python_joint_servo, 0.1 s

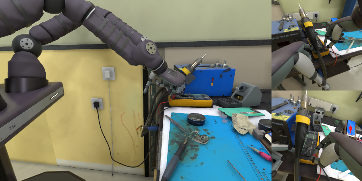R joints -54 73 -39 81 -4 6 71, 729 119 222, 12 35 -93, 95 -32 1, 0, tips 15 30 139, 15 51 140, 7 37 66, -9 35 57, -23 35 52. L joints 31 45 28 91 14 20 -32, 665 198 213, -8 -54 -84, -99 17 -2, 82, tips 15 25 137, 15 -110 140, 7 -35 80, -9 -32 70, -22 -31 62. Torso joints 493. Camera 555 -568 477, 0 95 -32, 100 -1 -3
right.servo_j([-0.938, 1.275, -0.687, 1.421, -0.074, 0.110, 1.232])
right.gripper.move(0.000)
right.move_thumb(0.015, 0.030, 0.139)
right.move_index(0.015, 0.051, 0.140)
right.move_middle(0.007, 0.037, 0.066)
right.move_ring(-0.009, 0.035, 0.057)
right.move_little(-0.023, 0.035, 0.052)
left.servo_j([0.546, 0.779, 0.490, 1.591, 0.237, 0.350, -0.560])
left.gripper.move(0.082)
left.move_thumb(0.015, 0.025, 0.137)
left.move_index(0.015, -0.110, 0.140)
left.move_middle(0.007, -0.035, 0.080)
left.move_ring(-0.009, -0.032, 0.070)
left.move_little(-0.022, -0.031, 0.062)
torso.move(0.493)

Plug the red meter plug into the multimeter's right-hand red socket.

right.servo_j([-0.934, 1.289, -0.688, 1.420, -0.070, 0.098, 1.234])
right.move_thumb(0.017, 0.044, 0.135)
right.move_index(0.017, 0.037, 0.134)
right.move_ring(-0.009, 0.035, 0.058)
left.servo_j([0.531, 0.782, 0.472, 1.585, 0.231, 0.358, -0.543])
left.move_thumb(0.015, 0.024, 0.137)
left.move_index(0.013, -0.111, 0.140)
